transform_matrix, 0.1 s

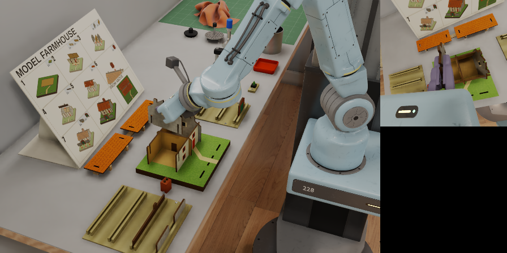R 315 -419 174, -12 -81 -57, -99 15 0, 3. Base. Camera 1222 25 838, -75 -31 -58, -38 93 0
matrix: -0.085 -0.989 -0.119 0.315 -0.565 0.147 -0.812 -0.419 0.821 -0.002 -0.571 0.174; gripper: 0.003
base: 0.000 0.000 0.000

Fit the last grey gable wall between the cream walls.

matrix: -0.026 -0.999 -0.034 0.337 -0.571 0.042 -0.820 -0.414 0.821 -0.002 -0.571 0.158; gripper: 0.000
